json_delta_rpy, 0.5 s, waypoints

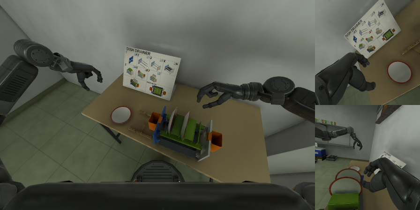R 350 -190 277, -16 64 -75, 62 66 42, 20, tips 14 29 125, 24 64 125, 6 64 125, -10 40 66, -22 39 60. L 486 328 257, -4 1 -100, -88 48 4, 59, tips 15 -9 125, 23 -83 126, 7 -83 125, -10 -40 66, -21 -39 60. Base. Head 0 52. Camera 81 0 627, 59 0 -81, 0 -100 0

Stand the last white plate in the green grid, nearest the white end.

{"right": {"position": {"x": 64.4, "y": -72.0, "z": 7.7}, "rotation": {"roll": -19.6, "pitch": -3.5, "yaw": -8.4}, "thumb": {"thumb_x": 0.1, "thumb_y": 0.1, "thumb_z": 0.0}, "index": {"index_x": -0.1, "index_y": -0.6, "index_z": 0.7}, "middle": {"middle_x": 0.0, "middle_y": -0.1, "middle_z": 0.1}, "ring": {"ring_x": 0.0, "ring_y": 0.0, "ring_z": -0.1}, "little": {"little_x": 0.2, "little_y": 0.0, "little_z": 0.1}}, "left": {"position": {"x": 18.7, "y": -45.3, "z": -114.0}, "rotation": {"roll": 3.1, "pitch": 6.9, "yaw": 20.1}, "grip": 0.26, "thumb": {"thumb_x": -0.1, "thumb_y": -19.1, "thumb_z": 0.0}, "index": {"index_x": 0.0, "index_y": 17.2, "index_z": 0.1}, "middle": {"middle_x": 0.0, "middle_y": 15.9, "middle_z": 0.0}, "ring": {"ring_x": 0.0, "ring_y": 0.3, "ring_z": -0.7}, "little": {"little_x": 0.6, "little_y": -0.1, "little_z": -0.1}}, "base": {"forward": -0.1, "left": -0.1, "turn_left": 0.0}, "head": {"pan": -0.1, "tilt": -0.1}}
